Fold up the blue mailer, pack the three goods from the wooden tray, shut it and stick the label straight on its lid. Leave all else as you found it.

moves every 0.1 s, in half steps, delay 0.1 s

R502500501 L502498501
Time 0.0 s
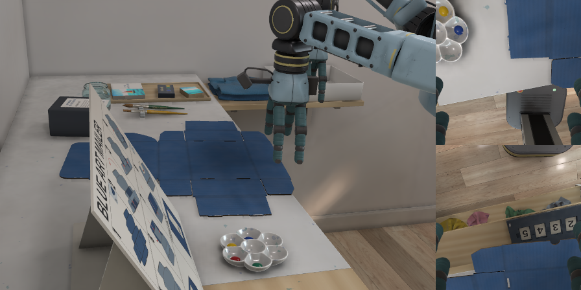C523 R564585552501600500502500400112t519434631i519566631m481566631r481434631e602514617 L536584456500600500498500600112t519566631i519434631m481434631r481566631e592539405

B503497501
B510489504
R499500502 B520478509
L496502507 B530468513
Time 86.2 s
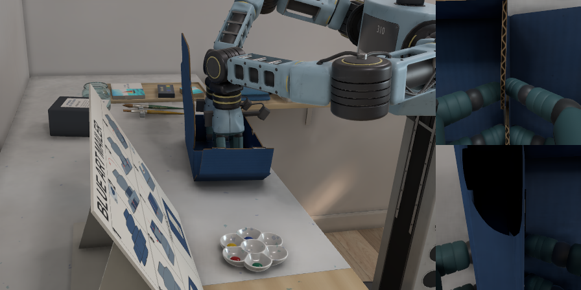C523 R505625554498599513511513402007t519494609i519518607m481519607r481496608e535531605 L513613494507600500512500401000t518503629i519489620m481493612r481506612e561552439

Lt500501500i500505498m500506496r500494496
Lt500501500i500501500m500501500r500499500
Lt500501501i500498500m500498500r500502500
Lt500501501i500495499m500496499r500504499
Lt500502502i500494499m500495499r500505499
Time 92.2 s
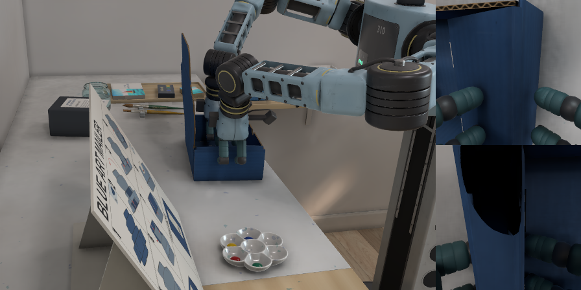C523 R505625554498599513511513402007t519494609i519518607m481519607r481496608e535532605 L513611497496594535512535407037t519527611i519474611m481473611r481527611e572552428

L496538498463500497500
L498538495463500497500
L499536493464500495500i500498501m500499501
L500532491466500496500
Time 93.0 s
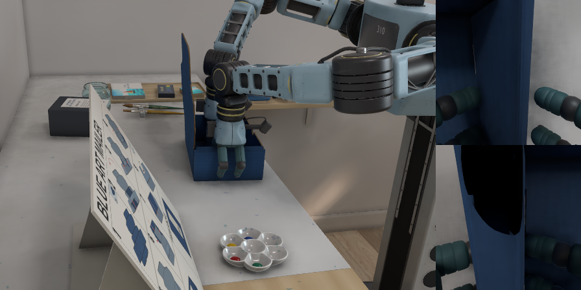C523 R505625554498599513511513402008t519494609i519518607m481519607r481496608e535532605 L513620495500600500512500401038t519527611i519473611m481473612r481527611e561550438

hold
L498506499
Lt500497498i500499501r500497498
Li500499500
L498504499t500497498i500500501r500497498
Lt500495500i500501500r500496499
L499506497t500495500i500500501r500495500
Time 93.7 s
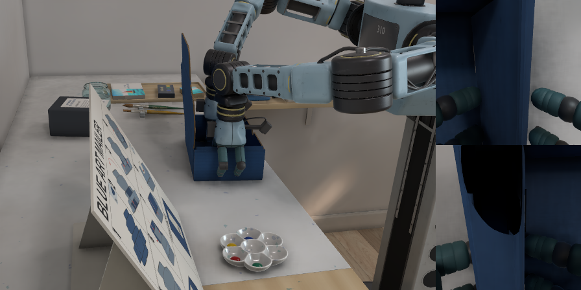C523 R505625554498599513511513402008t519494609i519518607m481519607r481496608e535532605 L513620495500600500512500401034t519524609i519473611m481473612r481524609e561550439

L498508495t500495500i500501500r500495500
L499508493t500495500i500501500r500495500
L499508493t500495500i500501500r500495500
L499510493t500495500i500500501r500495500
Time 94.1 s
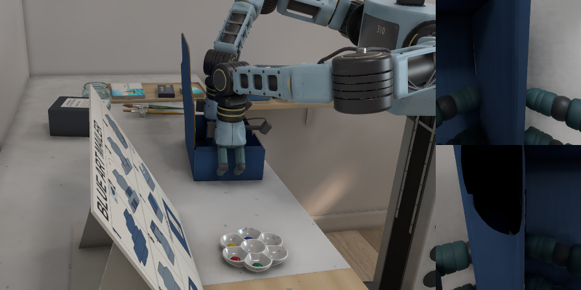C523 R505625554498599513511513402008t519494609i519518607m481519607r481496608e535532605 L513621494500600500512500401028t519517609i519473611m481472612r481518609e562550438

L499510493t500495500i500500501r500495500
L499510493t500495500i500500501r500495500
Lt500495500i500501500r500495500
L498508495t500495500i500501500r500495500
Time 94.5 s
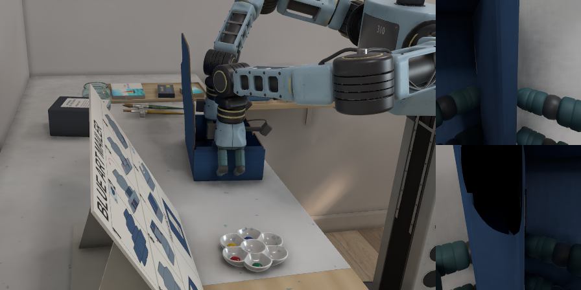C523 R505625554498599513511513402008t519494609i519518607m481519607r481496608e535532605 L513621494500600500512500401022t519511609i519473611m481472612r481513609e562550438

Lr500495500
Lt500501500r500495500
Lt500499499m500501499r500499499
Lt500493495i500513494m500513494r500492493
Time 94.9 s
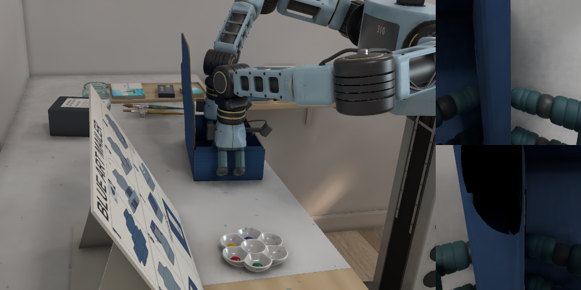C523 R505625554498599513511513402008t519494609i519518607m481519607r481496608e535532605 L513621493500600500512500401019t519509609i519473611m481472612r481508610e562551438

Lt500488490i500522486m500523486r500484484
Lt500486487i500527479m500527480r500480478
Lt500489490i500523482m500523483r500483483
L497496505500502500500t500493495i500518486m500517487r500487489
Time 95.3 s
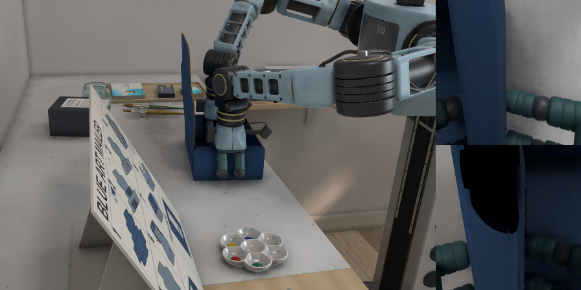C523 R505625554498599513511513402007t519494609i519518607m481519607r481496608e535532605 L513623492501600499512499401004t519502604i519482608m481482608r481502603e562551437

R503528504 Lt500493496i500517487r500488491
hold
hold
L497500505496500500500t500495497i500514489m500513490r500491494
L499506502486500497500t500498500i500510493m500508494r500494498
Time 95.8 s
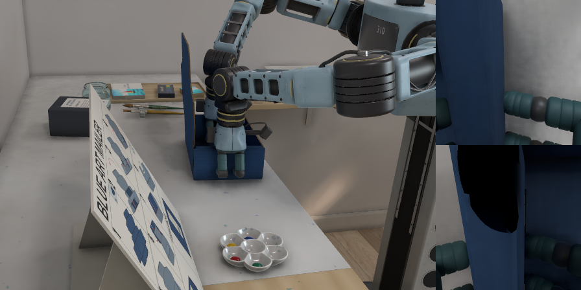C523 R505625554498599513511513401007t519494609i519518607m481519607r481496608e535532606 L513623492501600499512499401003t519502604i519483608m481483608r481502604e562551437

L500512500477500497500t500500502i500505496m500504497r500498501
L502516496471502496500t500501502i500502498m500501498r500500502
L502522496475502496500t500502503i500500499m500499499r500502503
L502524496i500499500m500498500r500502503
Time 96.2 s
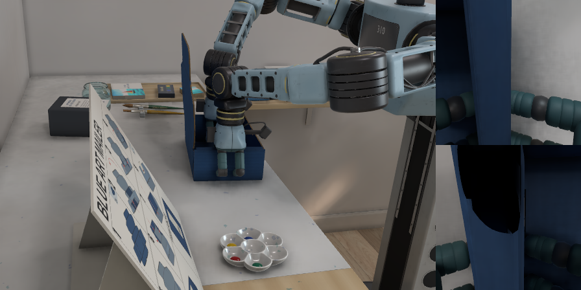C523 R505625554498599513511513402007t519494609i519518607m481519607r481496608e535532605 L513623492501599489512489401005t519503605i519482608m481482608r481503605e560550441

L500522496492500498500t500501501i500498502m500497502
L501524494t500501500i500498502m500497502r500501501
L500526496t500497500i500499500m500499500r500496499
L500528496
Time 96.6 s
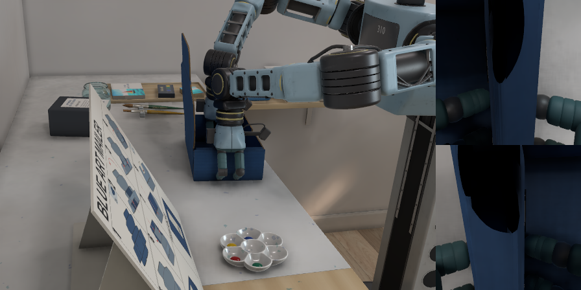C523 R505625554498599513511514402007t519494609i519518607m481519607r481496608e535532605 L513624491502598483512483402009t519505607i519480608m481480608r481505608e558550443

L501528494r500497499
L501528494
L501530494m500499501
Li500500501
L501532494
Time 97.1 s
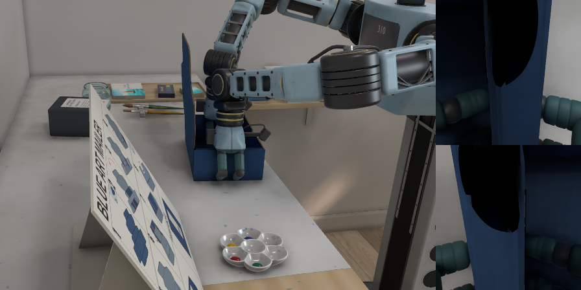C523 R505625554498599514511514402008t519494609i519518607m481519607r481496608e535532605 L513625491502598482512482402007t519502608i519479607m481480607r481503608e558551443

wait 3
L501532494495500497500i500499501m500498502r500499500
L502530492488500496500
L502530492486500497500
Li500499502
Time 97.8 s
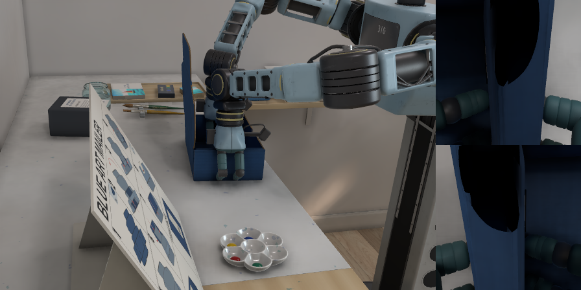C523 R505625554498599514511514402008t519494609i519518607m481519607r481496608e535532605 L514624491502598480512480403007t519502608i519479606m481479607r481503608e557550445

L502532492
hold
Lr500500501
Lm500498502
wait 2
R503522504t500498500i500501502m500500502r500498501 L501526494i500500501m500499501
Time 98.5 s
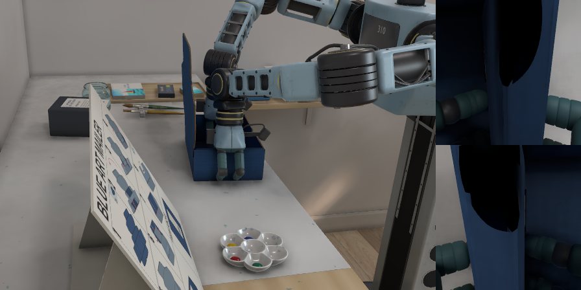C523 R505625554498599514511514402008t519494609i519518607m481519607r481496608e535532605 L514624491503598478512478403007t519502608i519479606m481479606r481503609e557550445

R503518504t500490503i500504504m500504504r500490503 L501522494i500501500m500501500
R503512504t500481503i500508505m500507505r500480504 L501516494t500502500i500499501m500499501r500502500
R503506504t500481502i500509505m500508505r500478503 L501510494t500505500i500498502m500497502r500505500
R502502501t500487501i500510506m500509506 L502504496t501516500i500490509m500490509r500516500
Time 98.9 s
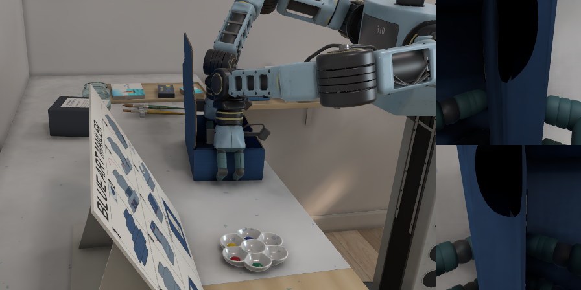C523 R505625554498599515511515402022t519481612i519520607m481520607r481484612e535531605 L514624491503597478512478403009t519503608i519478606m481479606r481504609e557550445

R503494499i500511506m500510506r500492500 L502496496t500518501i500481517m500481516r500520500
R505474496500500500500i500512506m500511506 L502476501503500499500t500517501i500480517m500478517r500516500
R505450494494500499500i500511505m500510505 L502456505509500500500t499509501i500476516m500474515r500509500
R505422491490500497500i500504502m500504502 L502434510515500501500i500475511m500475510
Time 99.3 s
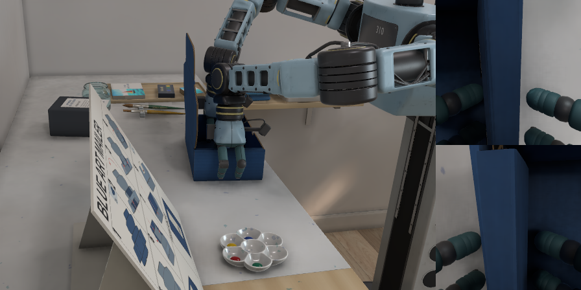C523 R506622554498599515511515402041t519472612i519529613m481529613r481473612e536530605 L514621490503598478512478403036t519522609i519470619m481470619r481522609e557549444

R508400493488500498500i500499499m500499499 L502412514517500502500i500482505m500482504
R511390492488498498500i500498498m500498498 L505394516521500502500i500504495m500504495
R511390497488498498500i500498498m500498498 L508392511521504502500i500516489m500517489
R504398522488490496500 L519400490521518499500i500520486m500521487
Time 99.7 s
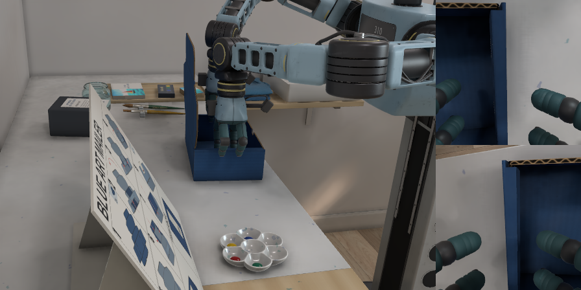C523 R507605552499600508511508401040t519472612i519529613m481529613r481472612e539523611 L513606493502599489512489401053t518524609i519455624m481454624r481524609e560544440

R499408554493482496500 L532410465514536498500i500515488m500516489
R497422589495474497500 L550422438508554497500i500509491m500509492
R498434609499470497500 L562432419504566497500m500505496
R506444623500472496500 L570444408502568496500i500502498
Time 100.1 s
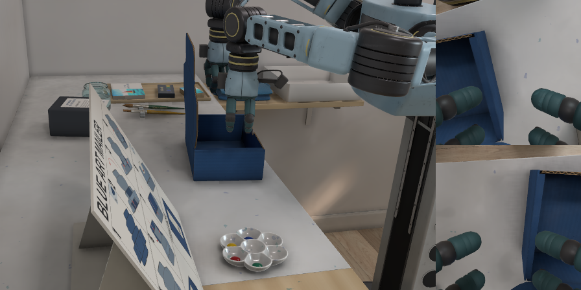C523 R506588564500600503524503403040t519472612i519528612m481528612r481472612e546518627 L520589484500600497485497401034t518524609i519474610m481474610r481524609e571539429

R516452630502478492500e557502590 L575456403500566496500
R536464636504492488500 L577468398500558496500
R552474639506506485500 L580478397499552497500
R565480640507516481500 L581486396499546497500
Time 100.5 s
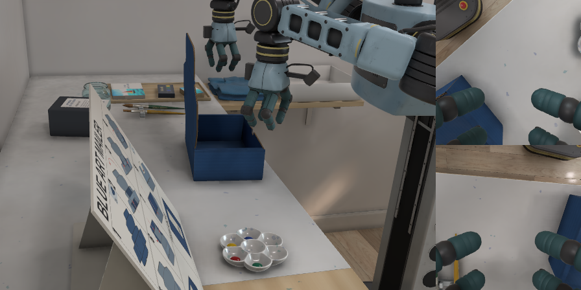C523 R510582584503600503532502405039t519472612i519528612m481528612r481472612e554518639 L531583469500600498454498411034t518524609i519475610m481475610r481524609e584540420

R571482638507520479500 L584490395497544496500
R569484632507520479500 L584492395497542496500
R566486629508520480500 L584492395497542496500
R565486623507518481500 L583492396499542497500
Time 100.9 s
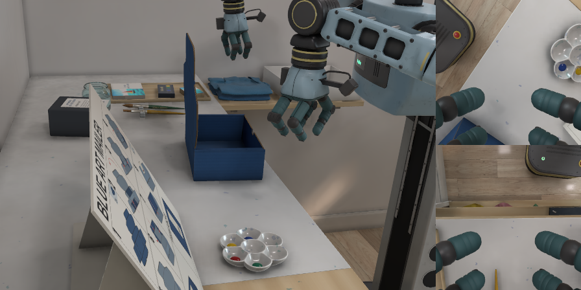C523 R523578610515599505521501402039t519472612i519528612m481528612r481472612e572528657 L546581449500600498431498428034t518524609i519475610m481475610r481524609e611544413

R560488614507518481500 L583492396499542497500
R550490591506514485500e536538521 L580492397499540497500e605528511
R536494566506510488500e532530517 L576492404497538496500
R519498537e516518508 L562494424499532497500
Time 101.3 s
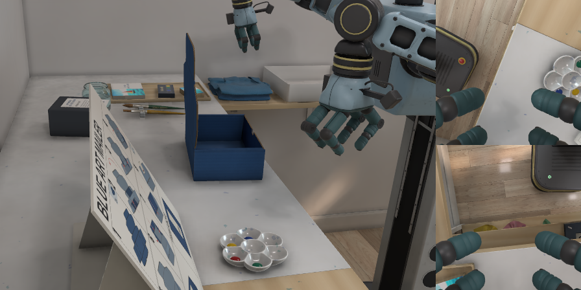C523 R531576626524597505512502401039t519472612i519528612m481528612r481472612e581537663 L560579432500600498415499447034t518524609i519475610m481475610r481524609e630548414

R509500518 L545498444499522497500
R503500506 L525498468499512497500
hold
L506500497498502499500
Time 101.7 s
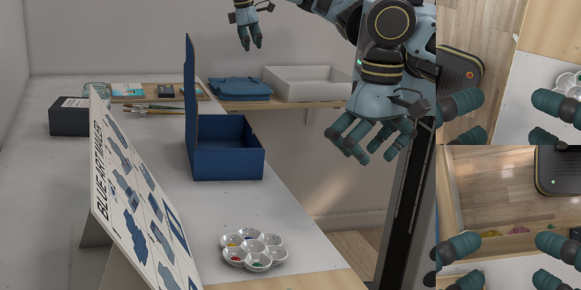C523 R532576628526596506511503401039t519472612i519528612m481528612r481472612e582538664 L565579425501600498411500455034t518524609i519475610m481475610r481524609e635551416

hold
hold
hold
B502497501
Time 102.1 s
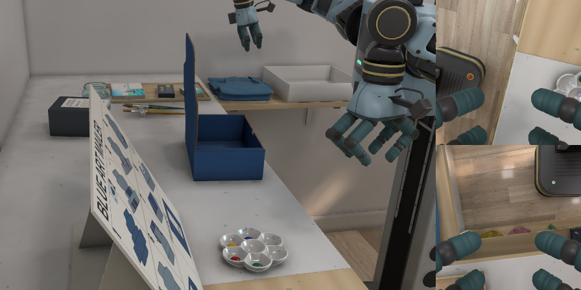C523 R532576628526596507511504401039t519472612i519528612m481528612r481472612e582538664 L565579425501600497410500456034t518524609i519475610m481475610r481524609e636551416

B506489504
L499498502 B513478508
B521468512
B526459515
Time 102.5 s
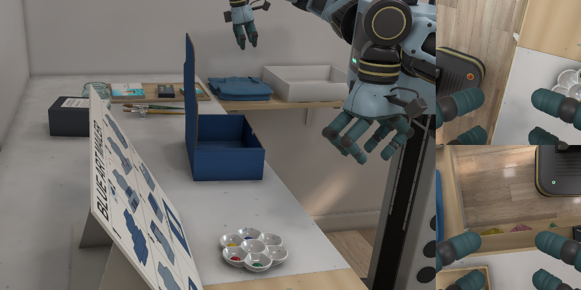C523 R527575632525596507513504401039t519472612i519528612m481528612r481472612e577538668 L564579429501600498411500454034t518524609i519475610m481475610r481524609e634551420

B530452517
B533448518
L502500501 B534448519
B532450519
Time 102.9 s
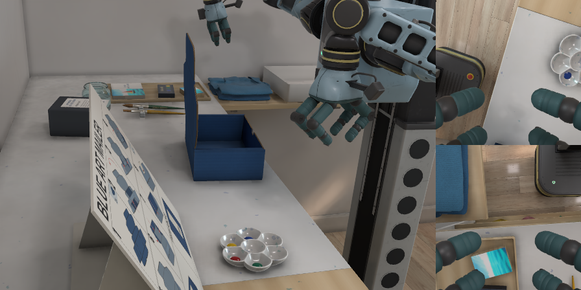C523 R506576647525596508518504402039t519472612i519528612m481528612r481472612e556538683 L553579446501600497414500449034t518524609i519475610m481475610r481524609e624551439

B529454517
B525460514
B519469511
B513480507
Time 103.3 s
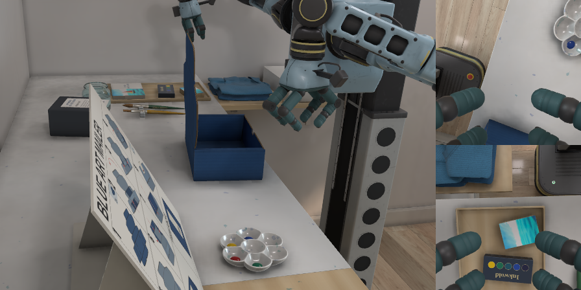C523 R485576660525596509523503403039t519472612i519528612m481528612r481472612e530538700 L542579461502600497416500445034t518524609i519475610m481475610r481524609e613551460

B506491503
hold
hold
hold
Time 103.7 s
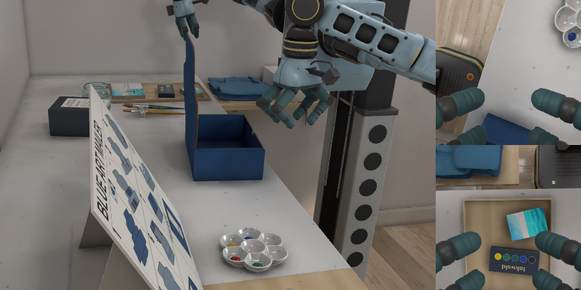C523 R483576660525596510524504403039t519472612i519528612m481528612r481472612e528538702 L542579462501600498417500444034t518524609i519475610m481475610r481524609e612551462

hold
hold
hold
hold
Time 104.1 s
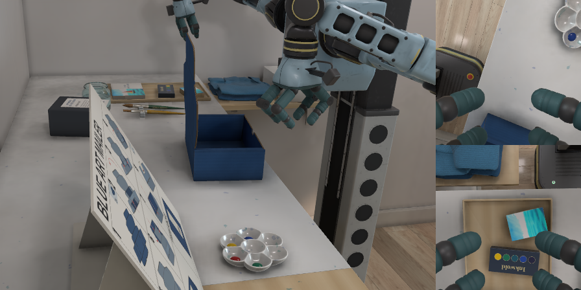C523 R483576660525596510524504403039t519472612i519528612m481528612r481472612e528538701 L541579462502600497417500445034t518524609i519475610m481475610r481524609e612551462

Lt500501501r500501501
Lt500505506i500496506m500496505r500505506
Lt500516516i500484516m500484516r500517517
Lt500529520i500470521m500469521r500531521
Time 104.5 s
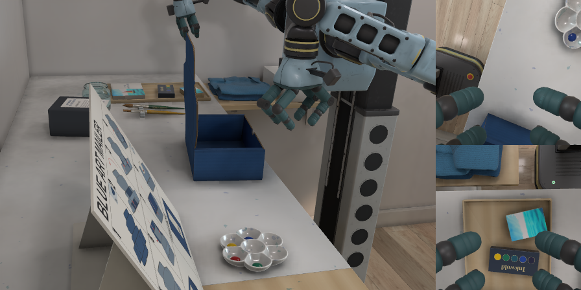C523 R483576660525596510524504403039t519472612i519528612m481528612r481472612e528538702 L541579462502600498417500445039t519528613i519472613m481473613r481527613e612551462

Lt500532515i500465515m500465515r500535515
Lt501524506i500477507m500477507r500523507
Lt500513501i500486501m500486501r500514501
hold
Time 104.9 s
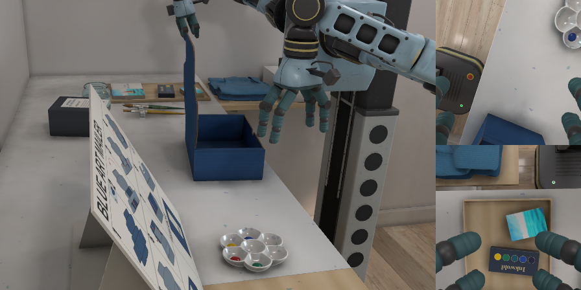C523 R483576660525596510524504403039t519472612i519528612m481528612r481472612e528538702 L541579462502600498417500445112t519565631i519437631m481437631r481563631e612551462

hold
hold
Rt500496505i500504505m500504505r500496505
Rt500485514i500515514m500515514r500484514
Rt500472518i500529518m500529518r500471518
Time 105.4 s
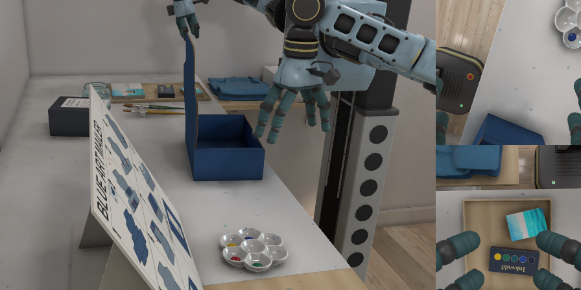C523 R483576660525596510524504403050t519466619i519533618m481533618r481467618e528538702 L541579462502600498417500445112t518566631i519434631m481434631r481567631e612551462

Rt500470513i500532514m500532514r500468514
Rt500481505
Rt500489500i500513501m500513501r500487501
hold
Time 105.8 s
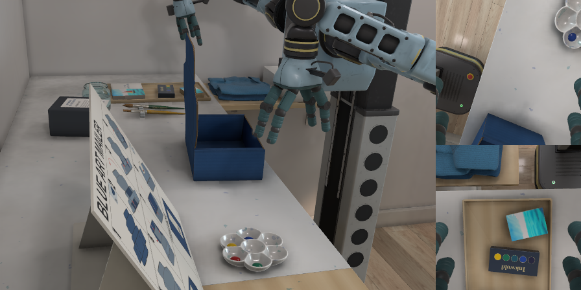C523 R483576660525596510524504403111t519436631i519564631m481564631r481436631e528538702 L541579462502600498417500445112t518566631i519434631m481434631r481567631e612551462

hold
R484508496499484502500
R465516493495466504500
R438528486494444508500
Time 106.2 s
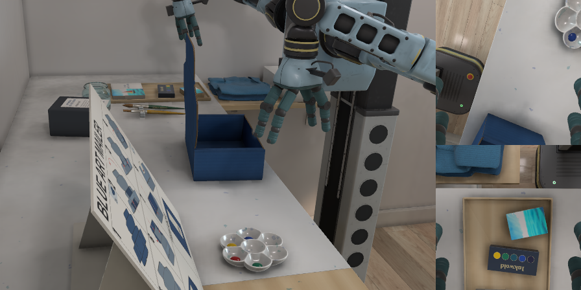C523 R480577660524597511531503405112t519434631i519566631m481566631r481433631e526537701 L541579462502600497417500445112t518566631i519434631m481434631r481567631e612551462

R417538482490426511500
R405544478489414512500
R401544478488408514500
R400544480486408513500
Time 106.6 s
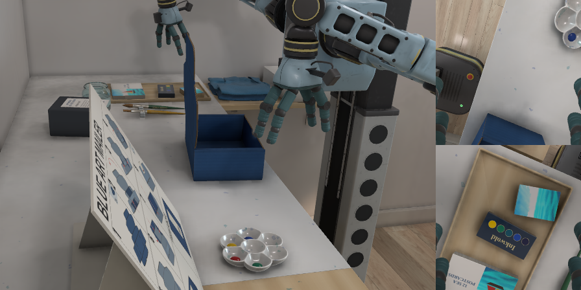C523 R467583657515598513565500424112t519434631i519566631m481566631r481433631e521533697 L541579462502600497417500445112t518566631i519434631m481434631r481567631e612551462

R398544479486408511500
R398546479485408508500
R398546479483408507500
R399546482484410505500
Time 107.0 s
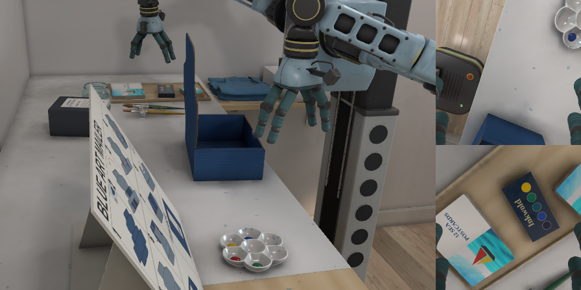C523 R447592652504600508597498476112t519434631i519566631m481566631r481433631e510531688 L541579462502600497417500445112t518566631i519434631m481434631r481567631e612551462

R405542483484414505500
R424534486488432505500
R446524490490452506500
R471512494495472506500
